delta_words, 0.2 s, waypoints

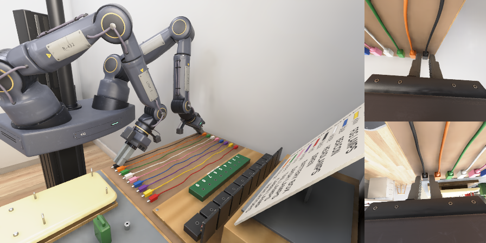R -199 362 552, -49 71 -51, 72 0 -70, 16. L 116 362 878, 49 71 51, -72 0 69, 16. Base. Camera 382, 2 34 94, 100 -7 0

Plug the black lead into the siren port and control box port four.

R down 5 L down 5 B500500500
